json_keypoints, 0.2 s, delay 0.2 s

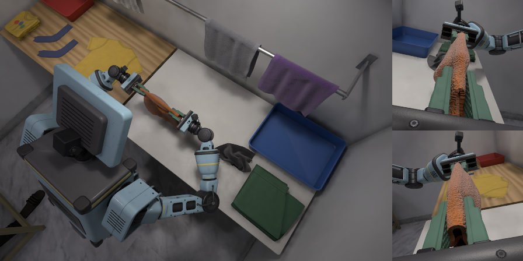R 493 -61 251, -1 100 0, 100 1 1, 17. L 496 128 251, 1 -100 -1, -100 -1 -1, 16. Base. Camera 213 -483 1267, 25 25 -94, 61 -79 -5
{"right": {"points": [493.6, -180.9, 251.3, 474.1, -61.0, 251.4, 511.5, -60.8, 251.6]}, "left": {"points": [495.2, 248.1, 251.8, 478.2, 128.0, 250.7, 513.9, 128.3, 250.9]}, "base": [0.0, 0.0, 0.000]}

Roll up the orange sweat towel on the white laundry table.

{"right": {"points": [495.3, -182.2, 267.0, 478.0, -62.3, 268.2, 511.2, -62.1, 268.1]}, "left": {"points": [496.6, 249.2, 267.8, 481.9, 129.1, 267.8, 513.0, 129.3, 267.4]}, "base": [0.0, -0.1, 0.000]}
